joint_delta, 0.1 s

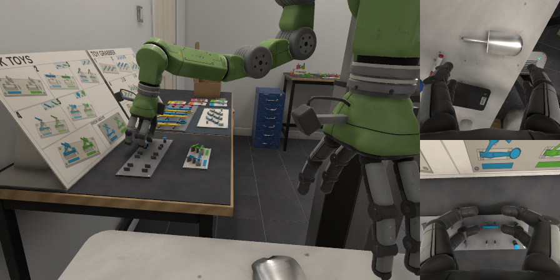R joints -15 -8 66 40 140 107 -95, 564 -97 820, 20 -6 -98, -26 -96 0, 36, tips 18 -26 131, 18 26 131, -18 26 131, -18 -26 131. L joints 50 -42 89 70 111 159 151, 290 443 917, 0 0 -100, 0 -100 0, 126, tips 18 74 147, 18 -74 147, -18 -74 147, -18 74 147. Torso joints 693. Base. Camera 514 687 1108, -19 -92 -34, -98 19 4

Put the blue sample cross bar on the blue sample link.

R500500500500500500500491t500504500i500495500m500495500r500505500 B500500500
